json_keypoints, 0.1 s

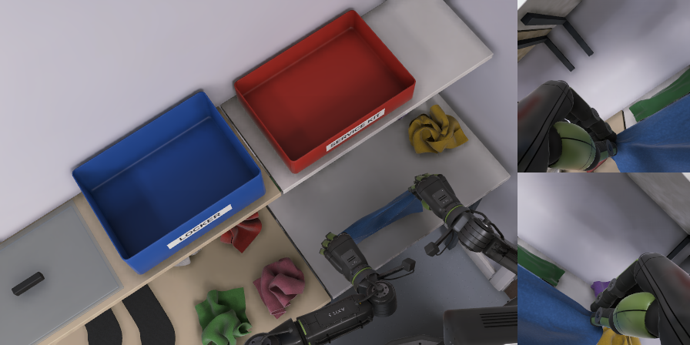R 460 -220 170, 52 -1 -86, 86 -1 52, 0, tips 15 42 126, 20 53 126, 2 49 126, -13 47 122, -28 49 109. L 461 19 172, 51 0 -86, -86 0 -51, 0, tips 13 -39 125, 19 -51 126, 4 -50 125, -13 -47 122, -28 -49 109. Base. Camera 51 321 1932, 36 -13 -92, -55 -83 -10
{"right": {"points": [397.4, -218.7, 272.3, 451.0, -220.1, 164.5, 468.1, -220.3, 174.8], "thumb": [14.5, 41.9, 125.7], "index": [20.3, 53.0, 126.3], "middle": [1.7, 48.5, 126.3], "ring": [-12.9, 47.0, 121.8], "little": [-27.8, 48.8, 109.4]}, "left": {"points": [399.8, 19.5, 275.0, 452.8, 19.5, 166.8, 469.9, 19.5, 177.1], "thumb": [13.4, -39.3, 125.4], "index": [19.4, -50.7, 125.6], "middle": [3.8, -50.1, 125.5], "ring": [-12.8, -47.3, 122.0], "little": [-27.8, -49.3, 109.4]}, "base": [0.0, 0.0, 0.000]}

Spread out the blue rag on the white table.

{"right": {"points": [360.3, -217.8, 263.0, 420.3, -219.6, 158.6, 436.7, -219.8, 170.0], "thumb": [18.4, 76.4, 110.0], "index": [19.5, 32.9, 118.0], "middle": [4.6, 38.7, 120.4], "ring": [-12.9, 47.5, 121.8], "little": [-27.7, 48.7, 109.4]}, "left": {"points": [361.7, 19.1, 265.9, 421.6, 19.1, 161.4, 438.1, 19.2, 172.7], "thumb": [18.6, -72.1, 109.8], "index": [19.5, -32.3, 117.9], "middle": [4.6, -42.0, 121.2], "ring": [-12.8, -47.2, 122.0], "little": [-27.8, -49.5, 109.4]}}
